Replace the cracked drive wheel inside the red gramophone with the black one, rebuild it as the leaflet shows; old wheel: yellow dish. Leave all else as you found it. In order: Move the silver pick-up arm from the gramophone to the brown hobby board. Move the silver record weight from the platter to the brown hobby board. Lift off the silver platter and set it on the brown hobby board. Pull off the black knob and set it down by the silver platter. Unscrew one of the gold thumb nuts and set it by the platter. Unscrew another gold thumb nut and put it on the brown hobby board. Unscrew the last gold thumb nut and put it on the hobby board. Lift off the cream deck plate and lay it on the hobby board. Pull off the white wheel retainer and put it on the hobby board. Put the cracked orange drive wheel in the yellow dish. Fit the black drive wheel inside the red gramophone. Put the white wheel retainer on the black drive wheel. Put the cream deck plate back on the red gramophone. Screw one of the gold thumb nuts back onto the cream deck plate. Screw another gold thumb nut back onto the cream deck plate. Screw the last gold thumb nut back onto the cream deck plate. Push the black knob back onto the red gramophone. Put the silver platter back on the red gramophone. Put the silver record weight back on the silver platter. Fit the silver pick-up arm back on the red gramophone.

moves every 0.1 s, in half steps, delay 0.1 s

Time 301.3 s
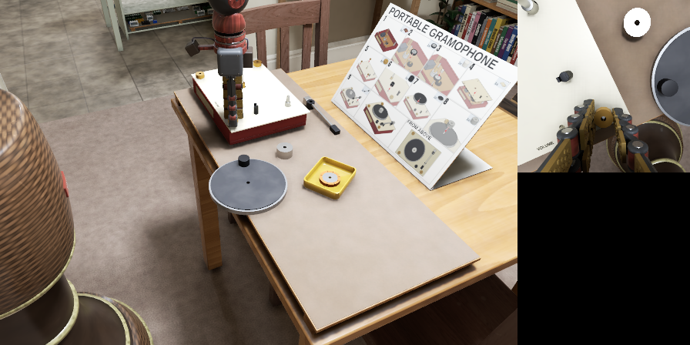C541 R483636460500600500480500402022e426485429

R496496495500622500500
R496496495500622500500
R497496497498620501500
R497496497500620500500
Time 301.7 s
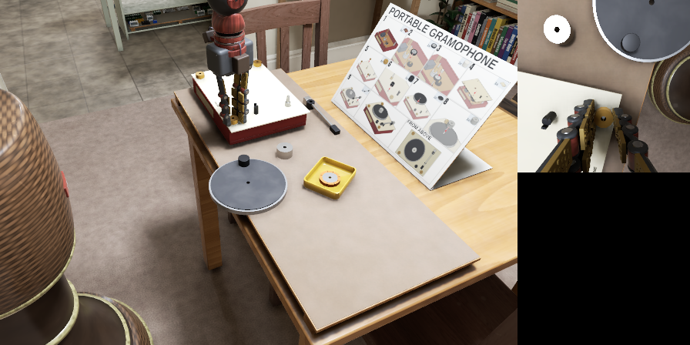C541 R483637460501600500411501454022e426485430

R497496497500620500500
R497496497501620502500
R497496497501620502500
R497496497500612500510
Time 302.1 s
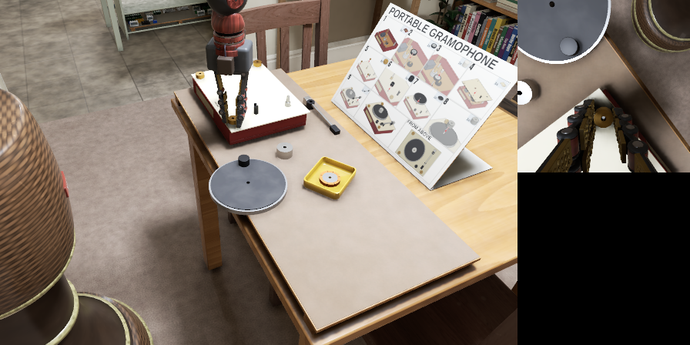C541 R483637460500600500408500539023e426485429

R497496497500572500508
hold
hold
hold
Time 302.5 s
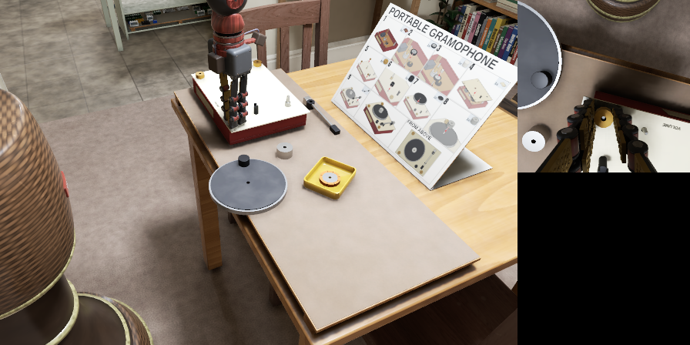C541 R482637460500600500433500574025e425484429

R499498498500500500500
R502498499
hold
R499496498
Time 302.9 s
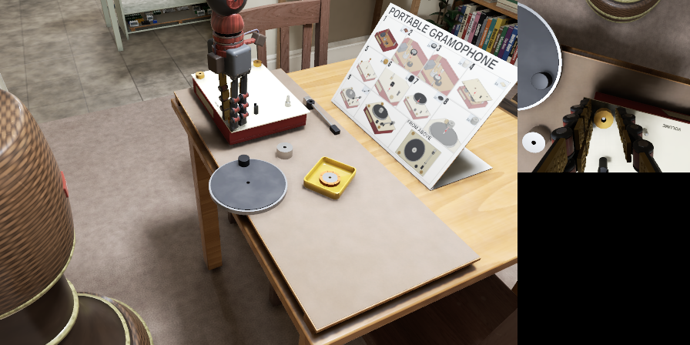C541 R482637460500600500433500574031e426485430

hold
hold
R499496498500454500500
R499496498500410500500
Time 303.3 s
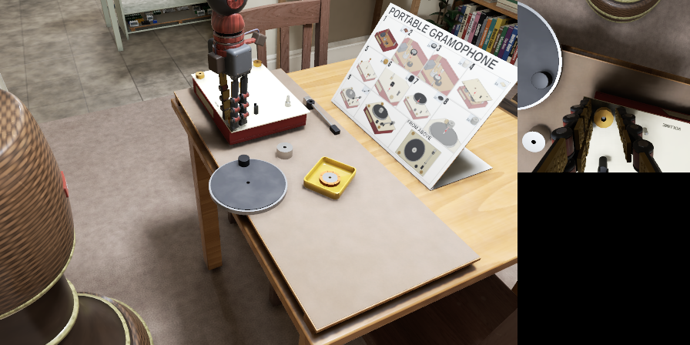C541 R482637460500600500433500574031e426485430

R499498496500390500500
R499498496500390500500
R499496496500390500500
R499496498500390500500
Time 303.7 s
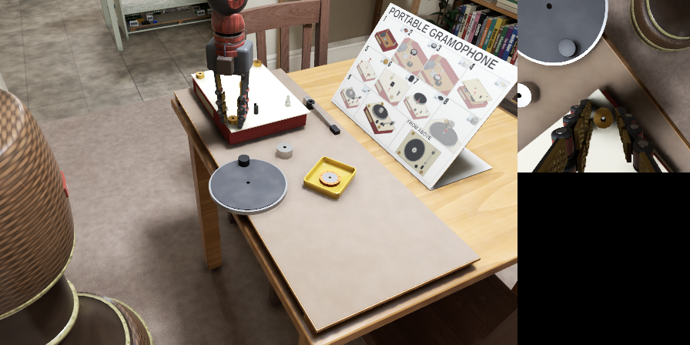C541 R483637460500600500400500500031e426485430

R499496496500390500500
R499496496500390500500
R501496498502390499500
R501498498502390501500
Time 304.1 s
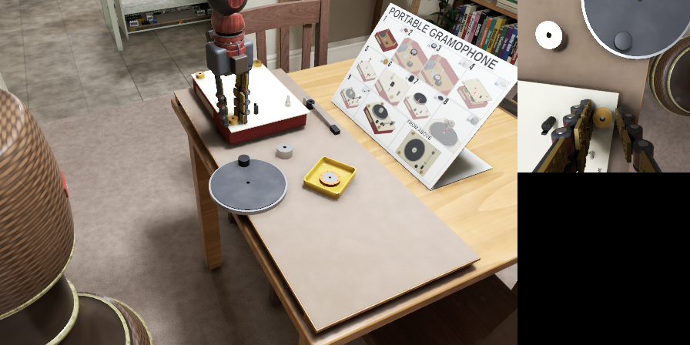C541 R483636460500600500431500428031e426485430

R499498498500390500500
R499496498500388500500
R499496498500388500500
R499496498500390500500
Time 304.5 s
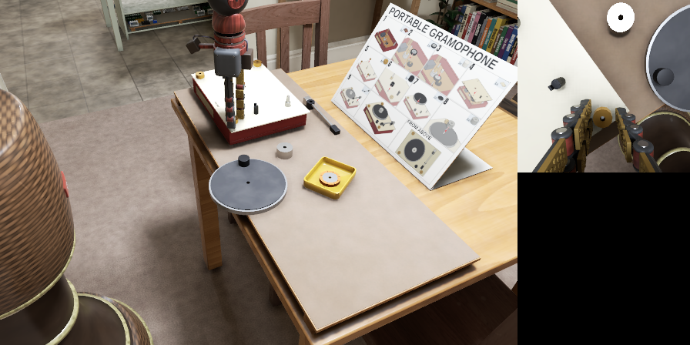C541 R483637460500600500495500400031e426485430

R499498498500390500500
R499496498500390500500
R499496498502390499500
R499496498502398499488
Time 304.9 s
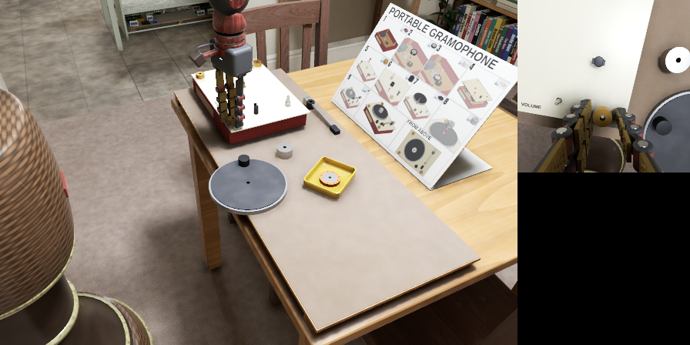C541 R483636460500600500576500436031e426485430

R498498499500434500500
hold
R499496498
hold
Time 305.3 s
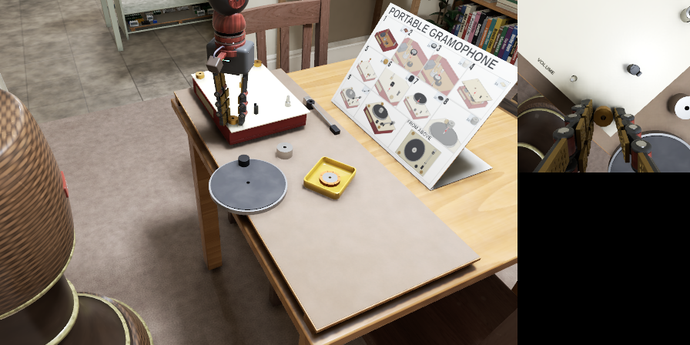C541 R483637460500600500595500470025e426485430

hold
hold
R499496498500500500495
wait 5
R499496498502542499500
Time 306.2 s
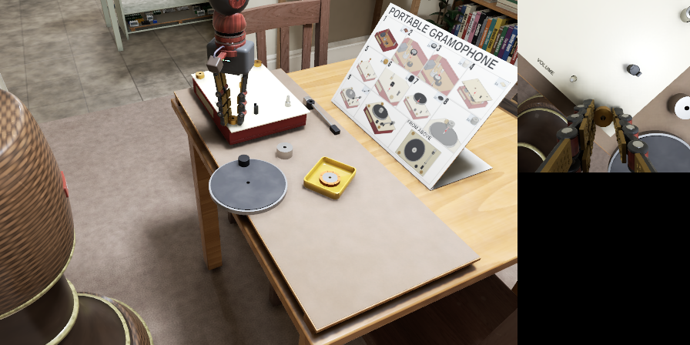C541 R483637460500600500595500470023e426485430

R499496496502584499500
R499496496500600500500
R499496496500600500500
R499496496500602500500
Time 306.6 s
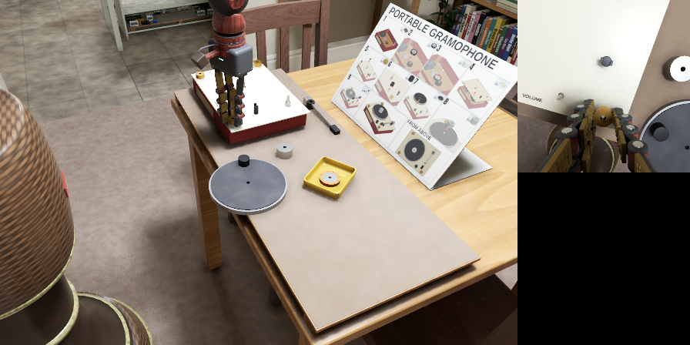C541 R483637460500600500556500417023e426485430

R499496496500598500500
R501496496500582500500
R501496496500564500500
R501496496500556500500
